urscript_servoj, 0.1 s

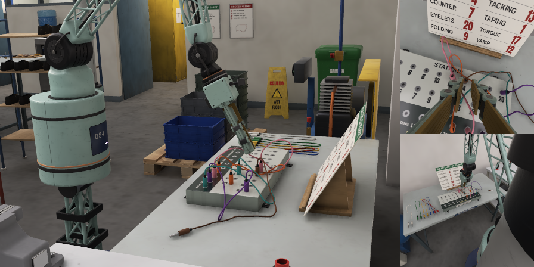R joints 9 42 127 -12 -16 -5, 774 -98 157, 45 -1 -90, 13 -99 8, 21. Torso joints 235. Base. Camera 1190 -1620 633, -35 90 -26, 94 35 -4
servoj([0.1574, 0.7395, 2.2182, -0.2112, -0.2804, -0.0941])
rq_move(225)
set_torso([0.235])
set_base([0.000, 0.000, 0.0000])

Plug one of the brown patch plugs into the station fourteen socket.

servoj([0.1706, 0.6741, 2.1567, -0.2481, -0.0665, -0.1878])
set_base([0.000, 0.000, 0.0001])
